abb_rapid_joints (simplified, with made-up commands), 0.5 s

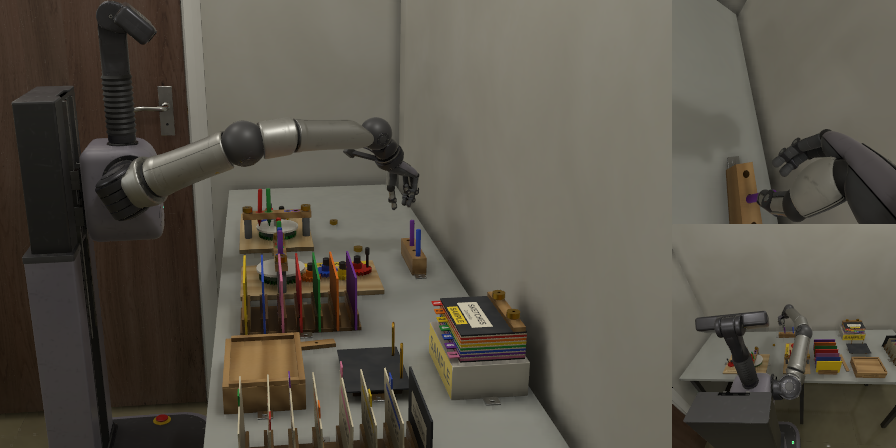R joints 118 20 50 52 140 50 160, 671 -86 139, -1 0 -100, 81 58 -1, 26, tips 13 20 105, 20 59 106, 5 58 105, -8 34 55. Torso joints 600. Base. Camera 302 -1838 655, 12 95 -30, 99 -13 -1
MoveAbsJ [117.7,20.1,50.1,51.8,140.0,50.3,160.4], v10, fine, tool0;
g_MoveTo 26.4;
Set_thumb [12.9,19.7,104.9];
Set_index [19.5,58.9,105.7];
Set_middle [5.0,58.5,105.4];
Set_ring [-8.2,33.6,55.2];
Set_torso [599.9];
Set_base [0.0,0.0,0.0];

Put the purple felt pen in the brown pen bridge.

MoveAbsJ [112.7,16.6,49.1,41.8,140.2,50.6,161.9], v80, fine, tool0;
g_MoveTo 26.8;
Set_thumb [13.0,19.5,104.9];
Set_index [19.5,59.0,105.7];
Set_ring [-8.2,34.0,54.7];
